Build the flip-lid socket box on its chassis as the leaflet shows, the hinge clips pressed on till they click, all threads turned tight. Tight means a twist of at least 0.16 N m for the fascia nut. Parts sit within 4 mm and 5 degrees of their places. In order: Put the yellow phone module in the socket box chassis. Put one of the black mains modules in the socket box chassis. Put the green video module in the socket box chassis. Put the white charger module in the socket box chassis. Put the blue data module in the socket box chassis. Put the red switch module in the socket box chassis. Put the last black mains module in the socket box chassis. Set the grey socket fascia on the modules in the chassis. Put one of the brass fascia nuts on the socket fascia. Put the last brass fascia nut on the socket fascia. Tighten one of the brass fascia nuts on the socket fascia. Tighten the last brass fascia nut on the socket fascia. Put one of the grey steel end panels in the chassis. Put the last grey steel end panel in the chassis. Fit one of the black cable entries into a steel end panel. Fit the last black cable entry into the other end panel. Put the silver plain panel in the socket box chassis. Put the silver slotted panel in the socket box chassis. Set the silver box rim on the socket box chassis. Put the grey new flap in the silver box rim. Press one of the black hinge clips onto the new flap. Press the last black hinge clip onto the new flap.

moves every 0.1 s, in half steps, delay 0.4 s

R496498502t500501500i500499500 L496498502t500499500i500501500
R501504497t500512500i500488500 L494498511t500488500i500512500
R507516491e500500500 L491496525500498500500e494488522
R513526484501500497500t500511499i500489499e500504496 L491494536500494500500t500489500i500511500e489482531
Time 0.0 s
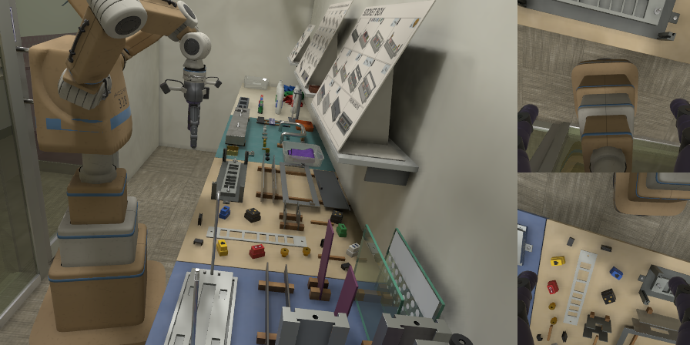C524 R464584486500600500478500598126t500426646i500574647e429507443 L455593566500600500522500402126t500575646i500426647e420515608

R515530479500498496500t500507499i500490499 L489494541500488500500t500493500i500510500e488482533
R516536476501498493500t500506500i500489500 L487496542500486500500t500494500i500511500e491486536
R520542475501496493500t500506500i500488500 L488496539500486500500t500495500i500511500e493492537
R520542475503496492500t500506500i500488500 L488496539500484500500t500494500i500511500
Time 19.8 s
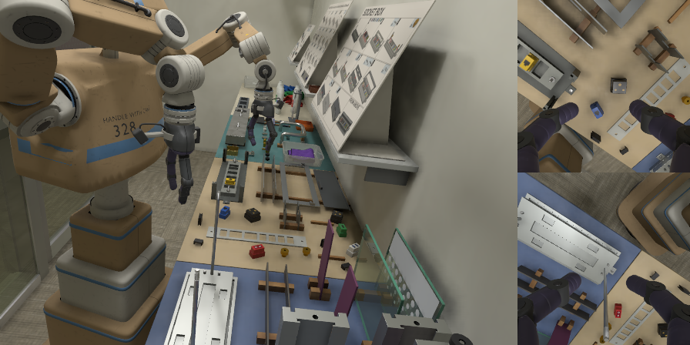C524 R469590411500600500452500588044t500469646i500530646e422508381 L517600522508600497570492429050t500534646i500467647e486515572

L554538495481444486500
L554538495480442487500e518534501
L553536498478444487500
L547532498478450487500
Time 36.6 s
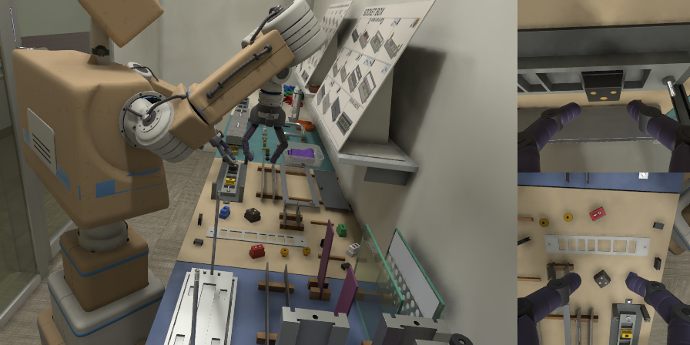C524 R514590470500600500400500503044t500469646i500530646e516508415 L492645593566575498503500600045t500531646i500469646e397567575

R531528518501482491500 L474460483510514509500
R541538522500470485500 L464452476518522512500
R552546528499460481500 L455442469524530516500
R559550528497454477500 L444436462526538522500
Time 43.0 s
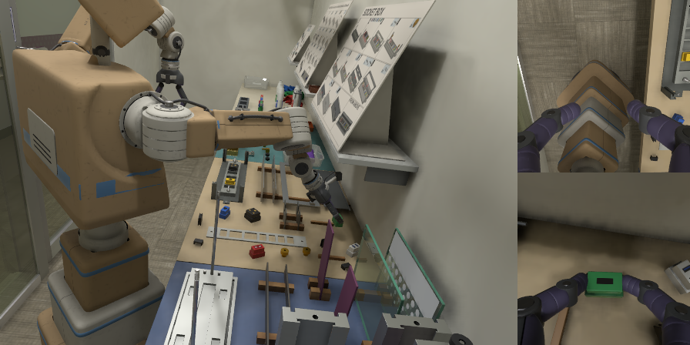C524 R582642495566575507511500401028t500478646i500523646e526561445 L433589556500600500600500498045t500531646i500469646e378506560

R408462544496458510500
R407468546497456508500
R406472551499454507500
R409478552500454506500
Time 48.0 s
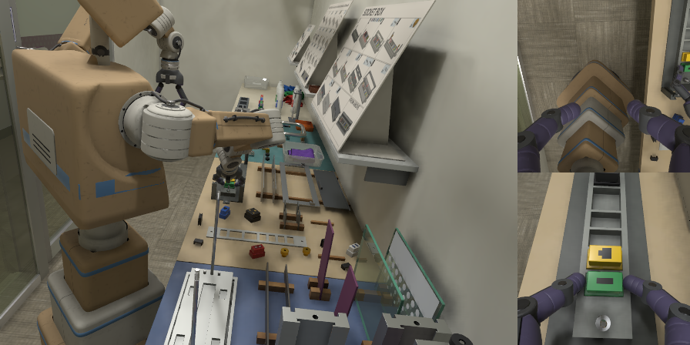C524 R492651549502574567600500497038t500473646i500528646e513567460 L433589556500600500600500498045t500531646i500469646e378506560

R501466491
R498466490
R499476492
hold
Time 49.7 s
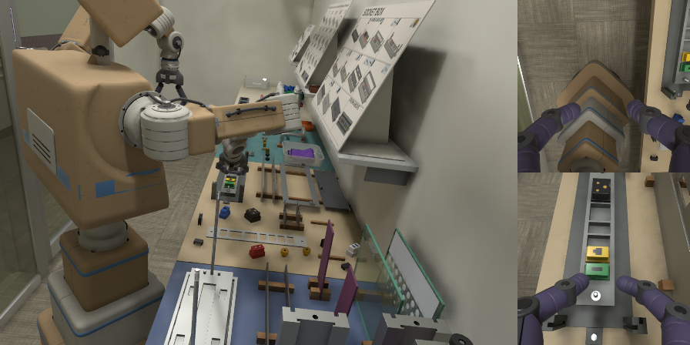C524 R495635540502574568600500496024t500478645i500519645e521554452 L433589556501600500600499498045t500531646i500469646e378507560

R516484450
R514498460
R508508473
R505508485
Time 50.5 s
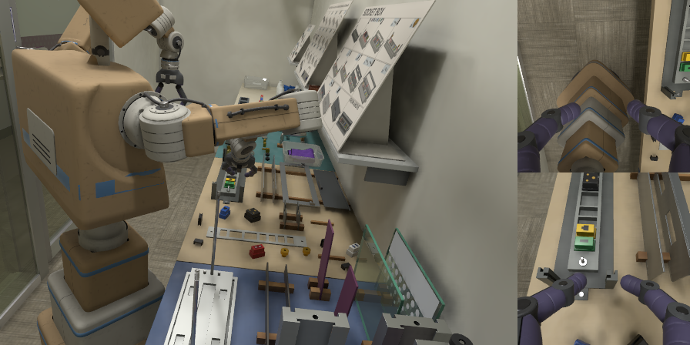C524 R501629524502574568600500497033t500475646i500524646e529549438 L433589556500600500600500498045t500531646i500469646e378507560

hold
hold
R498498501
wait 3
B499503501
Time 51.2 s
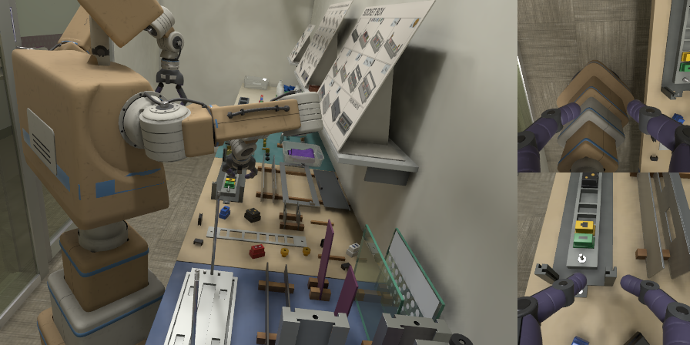C524 R501630524502574567600500497033t500475646i500524646e529549437 L433589556500600500600500498045t500531646i500469646e378506560

B495512501
B489524500
B485536499
B482544499
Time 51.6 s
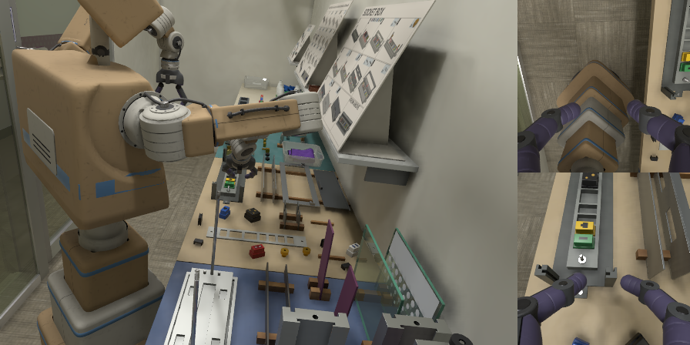C524 R501630524502574567600500497033t500475646i500524646e529549438 L433589556500600500600500498045t500531646i500469646e378506560

B480546500
B480545500
B483539500
B488529500
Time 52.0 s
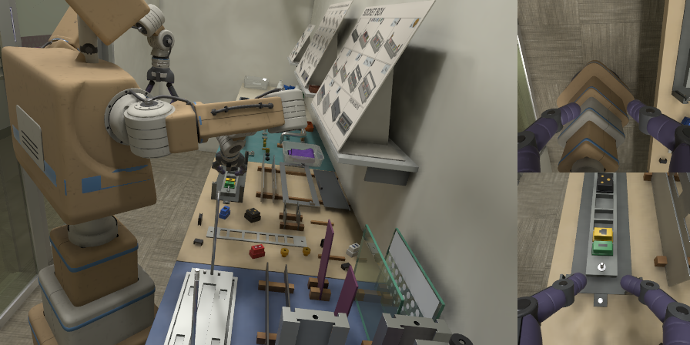C524 R489630529502574568600500497033t500475646i500524646e520549442 L422589561500600500600500498045t500531646i500469646e368507564

B493517500
hold
hold
hold
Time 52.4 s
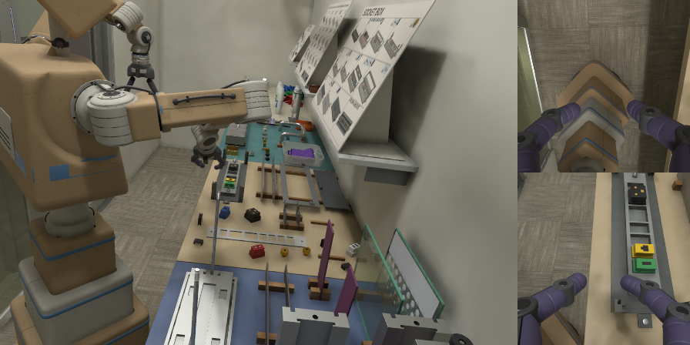C524 R472629537502574567600500496033t500475646i500524646e502549450 L404589568501600500600499498045t500531646i500469646e351506572

hold
hold
hold
hold
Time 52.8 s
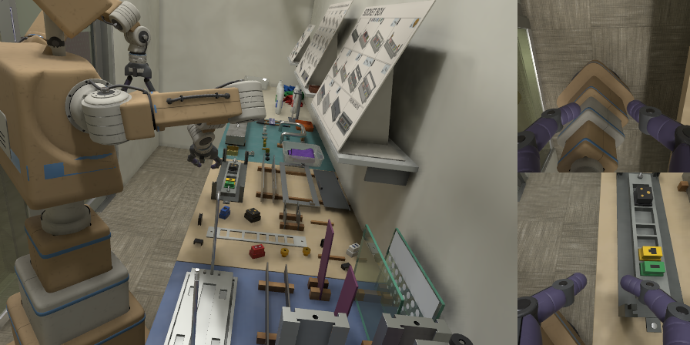C524 R470630538502574567600501496033t500475646i500524646e498550451 L403589569500600500600500498045t500531646i500469646e347506573

R500496496
R511488489
R522480480501502502500
R528480474500508504500
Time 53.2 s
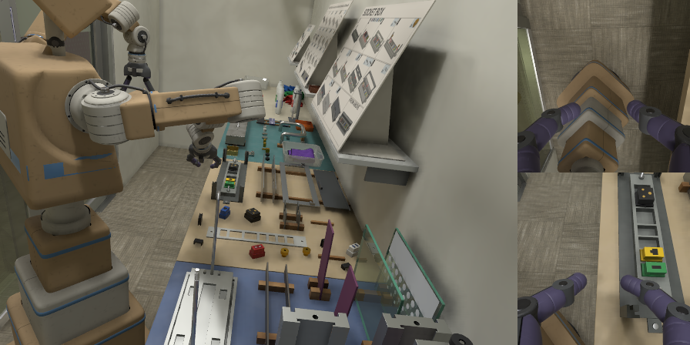C524 R469630538502574567600500497033t500475646i500524646e498549452 L402589570501600500600499498045t500531646i500469646e347507573

R534486471499516509500
R540490466498526516500
R550492458498534522500
R557496453500544528500
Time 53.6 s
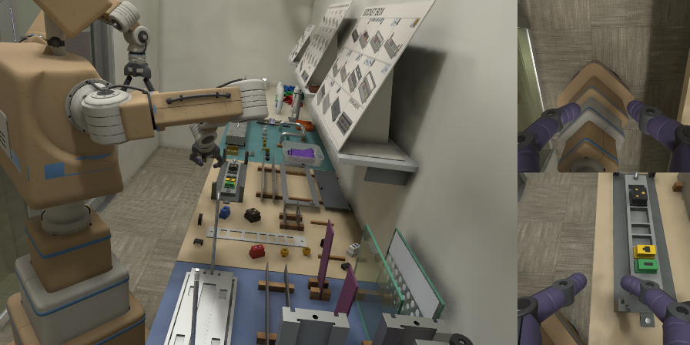C524 R473627535502574568600501495033t500475646i500524646e499548448 L402589569500600500600500498045t500531646i500469646e347506573

R564498450500552532500
R564502450500554532500
R560502452502556532500e506504452
R555502454504554531500e505504459
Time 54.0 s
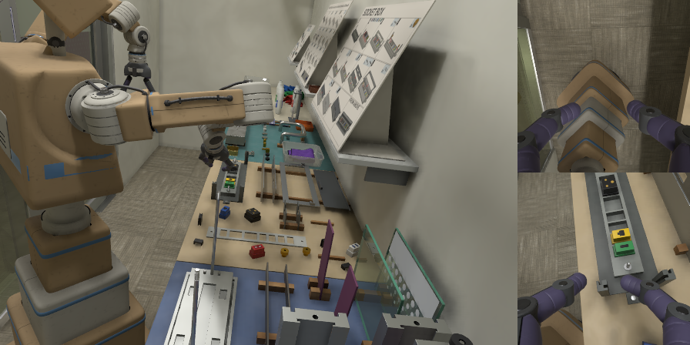C524 R482626528506575566596514475033t500475646i500524646e502548439 L402589569500600500600500498045t500531646i500469646e347507573

R556502456504556531500
R553504459506556530500
R553504459508556529500
R553504459508556529500
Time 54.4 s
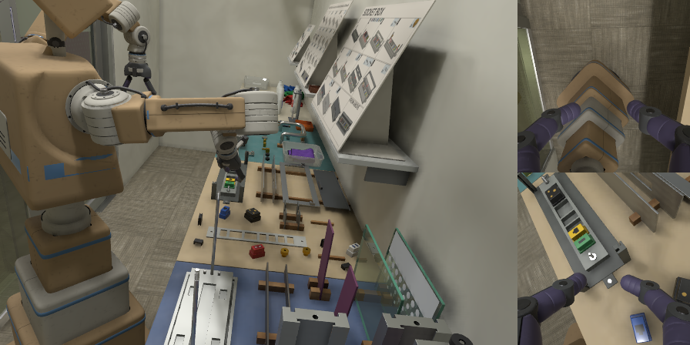C524 R496627517514576563573535441033t500475646i500524646e504549427 L402589569500600500600500498045t500531646i500469646e347507573

R551504462508556529500
R550506463509558529500
R547504466512556525500
R543504467511550521500
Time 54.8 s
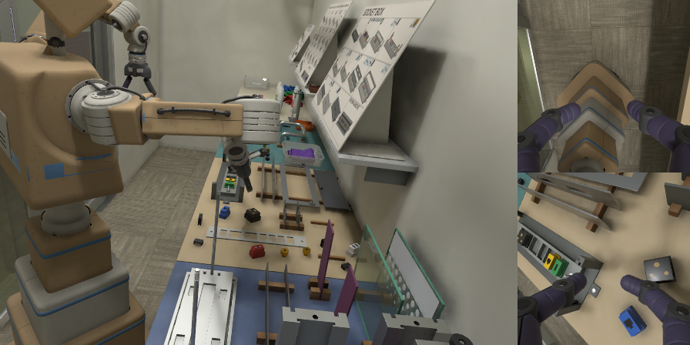C524 R508628509521577560535551421033t500475646i500524646e505551418 L402589569500600500600500498045t500531646i500469646e347507573

R539504469510544520500e500504485
R540504471513546521500e501502487
R544504469513552523500
R545506467515554522500
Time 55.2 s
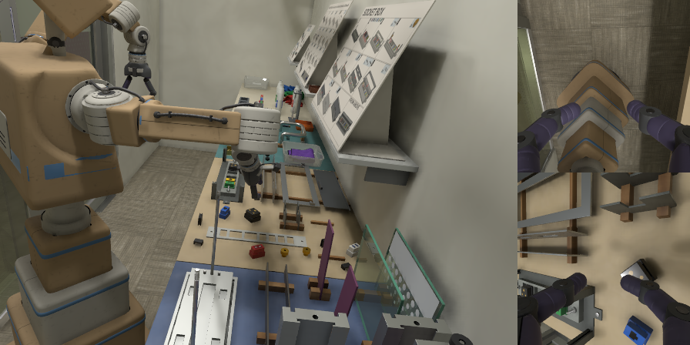C524 R519630501529578555490560420033t500475646i500524646e505553412 L402589569500600500600500498045t500531646i500469646e347507573

R548506465518556523500
R550508464520556522500
R550506464519556520500
R550508464519556520500
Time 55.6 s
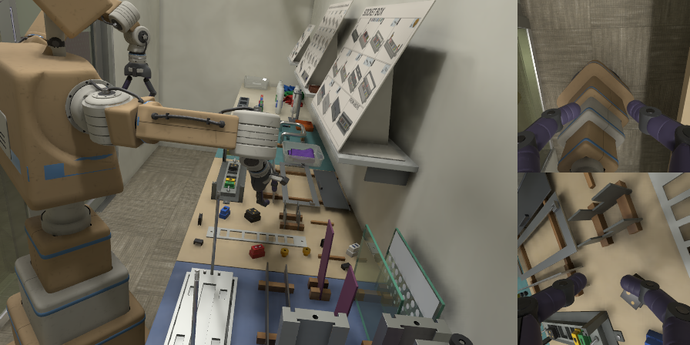C524 R528631495535579551455562436033t500475646i500524646e504554408 L402589569500600500600500498045t500531646i500469646e347507573

R551506466522556521500
R551508466523556521500
R553508466525556518500
R557512464526556515500
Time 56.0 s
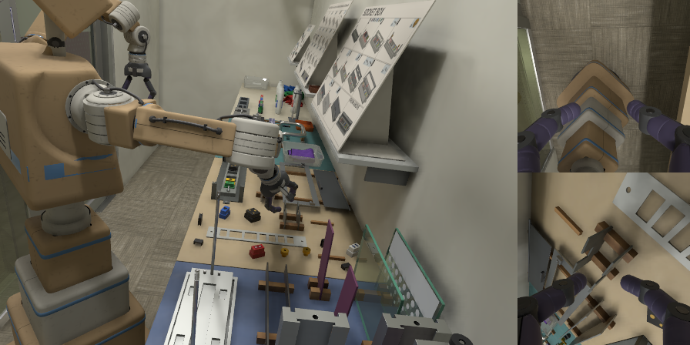C524 R539633487542578546425558470033t500475646i500524646e503557404 L402589569500600500600500498045t500531646i500469646e347507573

R556510467526554515500e501508502
R559512465526554515500
R563512464528556515500
R567514464529556514500
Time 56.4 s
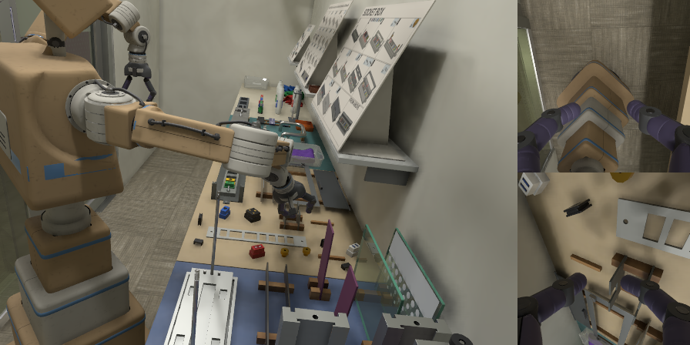C524 R551636480548577541413547513033t500475646i500524646e503560401 L402589569500600500600500498045t500531646i500469646e347507573

R572516464529552514500
R567516469525544509500
R557514475519534505500
R547512483512522504500
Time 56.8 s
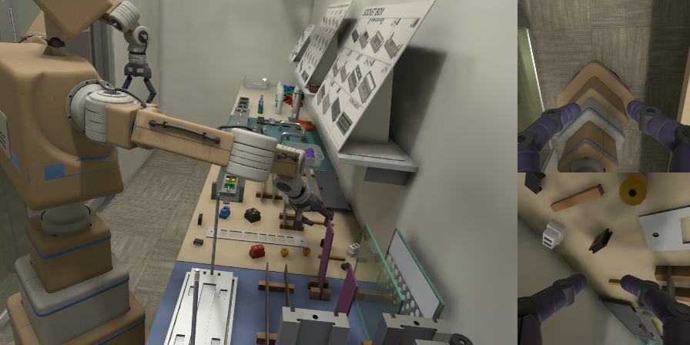C524 R565639472555576535422531554033t500475646i500524646e503562401 L402589569500600500600500498045t500531646i500469646e347507573

R543510489507512501500
R537510491504506498500
R534508493
R517504495
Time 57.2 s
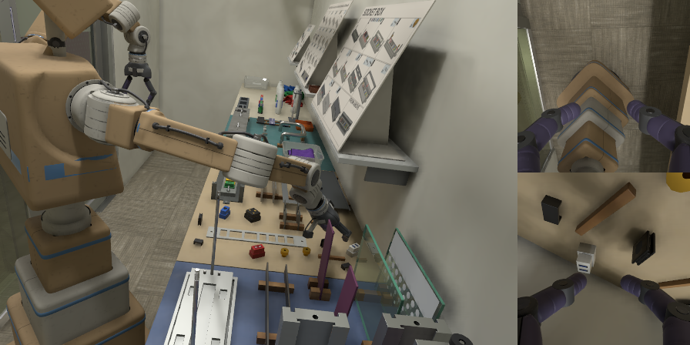C524 R579644466559574531440514579033t500475646i500524646e503567405 L402589569500600500600500498045t500531646i500469646e347507573

R504498498
hold
hold
hold
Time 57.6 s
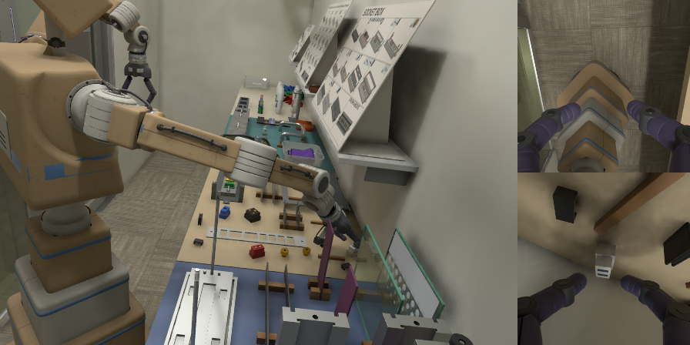C524 R587646464560574531443512582033t500475646i500524646e504570411 L402589569500600500600500498045t500531646i500469646e347507573

hold
R496496502
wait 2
R496494500
hold
R498498501
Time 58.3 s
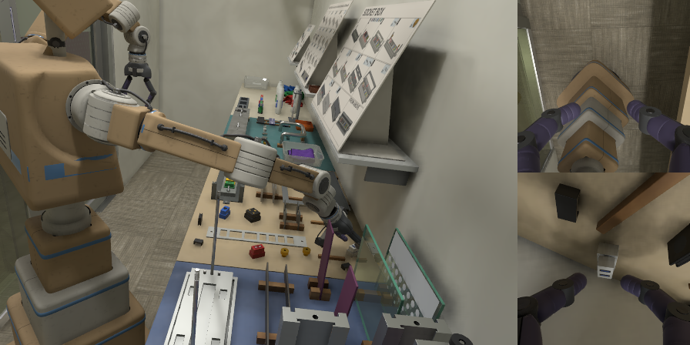C524 R587647464560574531443512582033t500475646i500524646e504571412 L402589569500600500600500498045t500531646i500469646e347507573

R507508506
R513520512
R516526513
R515522511500500500500
R509512505
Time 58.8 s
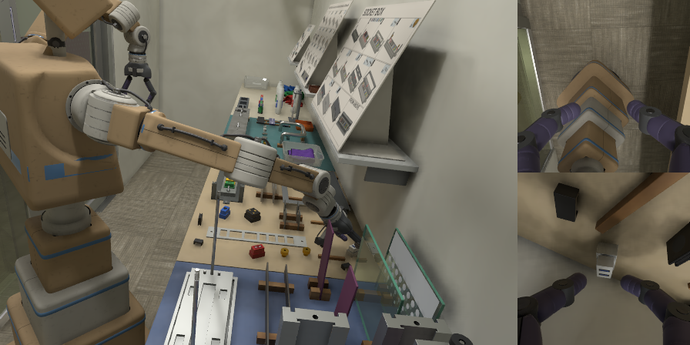C524 R587647464560574531443512582033t500475646i500524646e504571412 L402589569500600500600500498045t500531646i500469646e347507573

hold
hold
Rt500505500i500495500
Rt500511500i500488500
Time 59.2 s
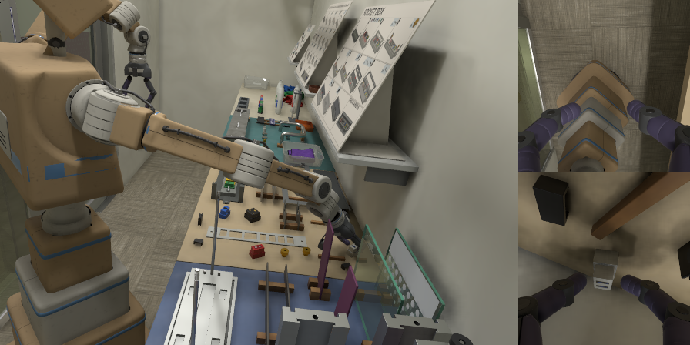C524 R591652467560574531443512581033t500475646i500524646e503576423 L402589569500600500600500498045t500531646i500469646e347507573

Rt500511500
Rt500501500i500498500
Rt500505498i500491496
Rt500511495i500482492
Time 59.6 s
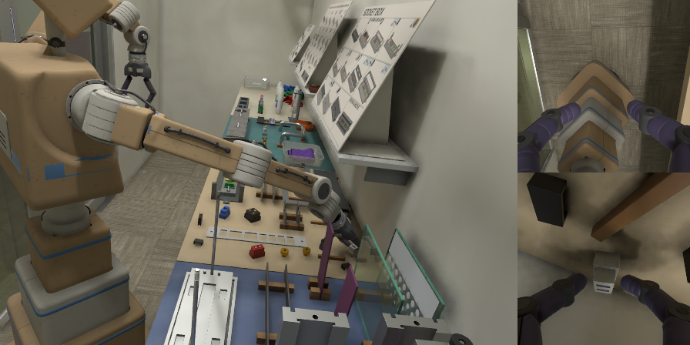C524 R592653467560574531443512581032t500476646i500524646e503577424 L402589569500600500600500498045t500531646i500469646e347507573

Rt500516493i500477489
Ri500479491
Rt500515494i500479491
Rt500510497i500485495
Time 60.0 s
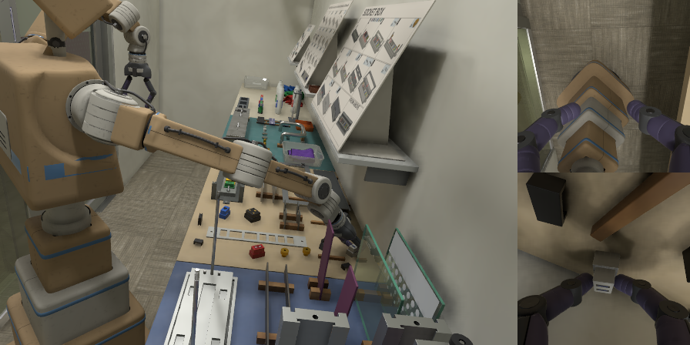C524 R592653467560574531443512581017t500483646i500516646e503577424 L402589569500600500600500498045t500531646i500469646e347507573

Rt500505498i500491497
hold
hold
Rt500506498
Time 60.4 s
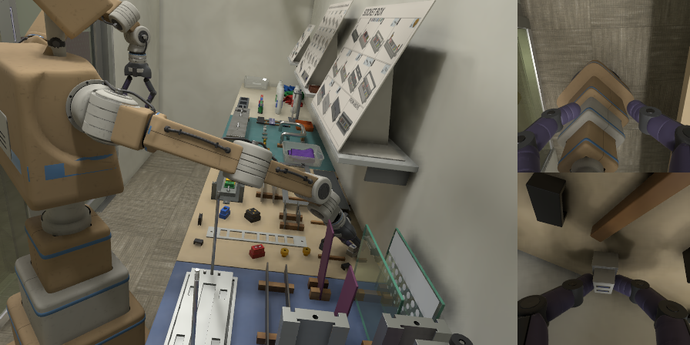C524 R592653467560574531443512581013t500485645i500515646e503577424 L402589569500600500600500498045t500531646i500469646e347507573

R493494499
hold
hold
hold
R494478500
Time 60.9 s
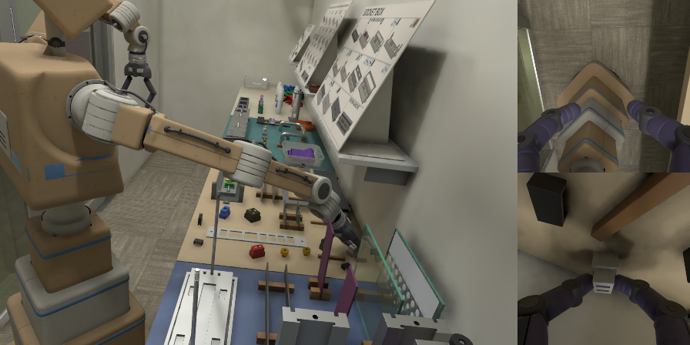C524 R592653467560574531443512581014t500484645i500515646e503577424 L402589569500600500600500498045t500531646i500469646e347507573

R490462502500498500500
R467450503498496501500
R438448508497492503500e504450436
R415444515493482505500t500507497i500490496
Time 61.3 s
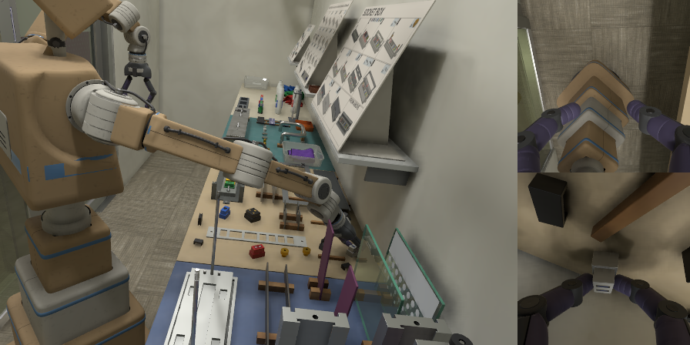C524 R592653467560574531443512581015t500484645i500515646e503576424 L402589569500600500600500498045t500531646i500469646e347507573

R403446522490472508500t500509497i500487495
R401450527489464509500t500511496i500485494
R398454531489460509500t500512496i500483493
R400460534489456511500t500513495i500480491
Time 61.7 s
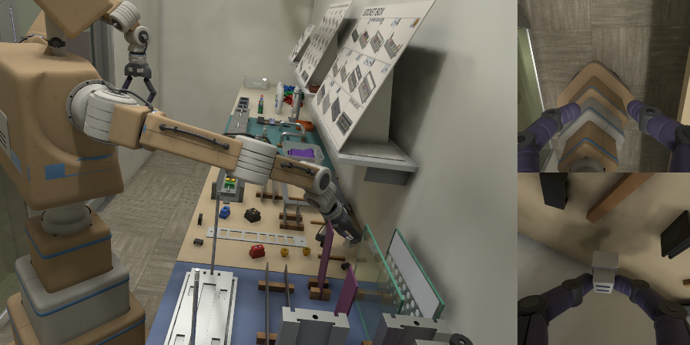C524 R586644468559575532441513580015t500484645i500515646e504569413 L402589569500600500600500498045t500531646i500469646e347507573

R398462537489454511500t500514494i500478490
R397464539491452510500
R400468541493450509500
R397472544495446509500e504478509
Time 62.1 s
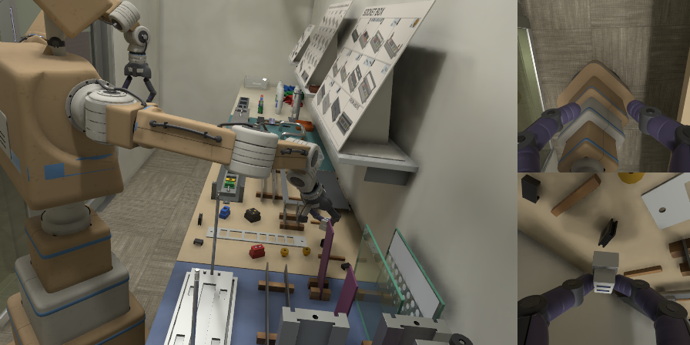C524 R565635473547580538424515563014t500485645i500515646e503561403 L402589569500600500600500498045t500531646i500469646e347507573

R397474544497446508500
R398478546499446509500
R398484546503446507500
R398490548505448507500
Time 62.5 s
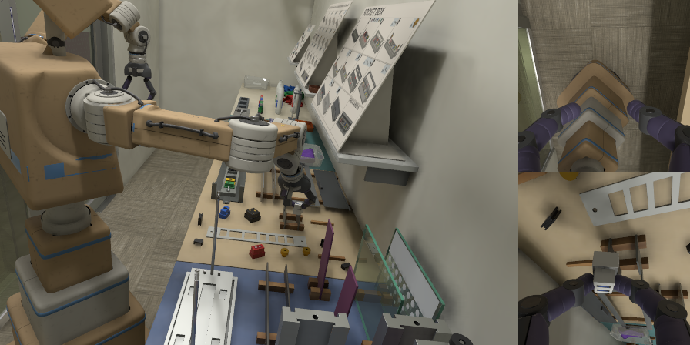C524 R544628481528585546407513533013t500485645i500515646e502557401 L402589569500600500600500498045t500531646i500469646e347507573

R395494549507448506500
R398502548509450505500
R398508548510452504500
R401518549513454506500e507516543
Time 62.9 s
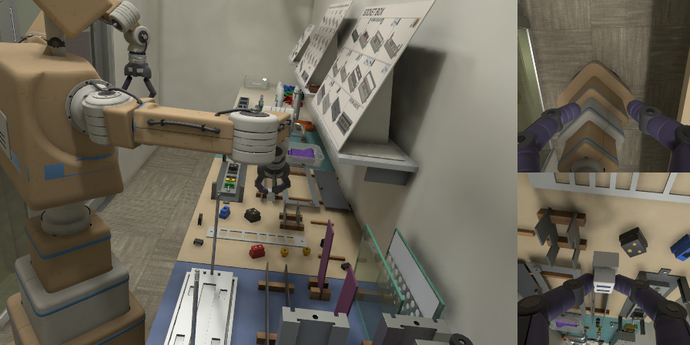C524 R523624491505585552400509496013t500485645i500515646e503554403 L402589569500600500600500498045t500531646i500469646e347507573

R405528547515458505500e505520545
R419538539514466503500
R435544531512472502500
R454544521510480503500
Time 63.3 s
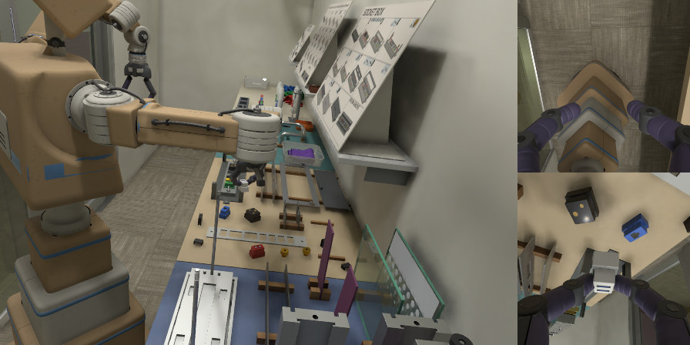C524 R502625501484582554408507461013t500485645i500515646e504556410 L402589569500600500600500498045t500531646i500469646e347507573

R467538515507486501500
R477546512504490500500
R478556509504492500500t500509496i500485494
R485554506504496500500t500508497i500487495
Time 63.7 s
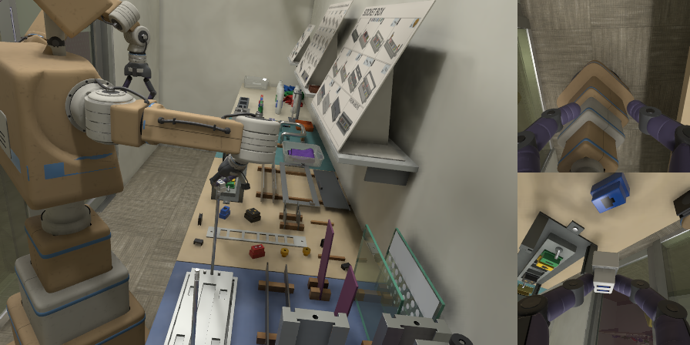C524 R484633510467577555421510439013t500485645i500515646e505561418 L402589569500600500600500498045t500531646i500469646e347506573

R492544501502498499500t500509496i500485494
R496524500t500508497i500487495
Rt500506498i500491497
hold
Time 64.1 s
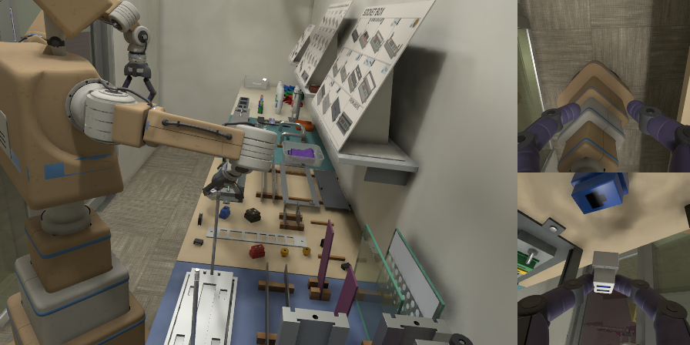C524 R479643513461574555427511433013t500485645i500515646e504568423 L402589569500600500600500498045t500531646i500469646e347506573

hold
hold
hold
R502498499
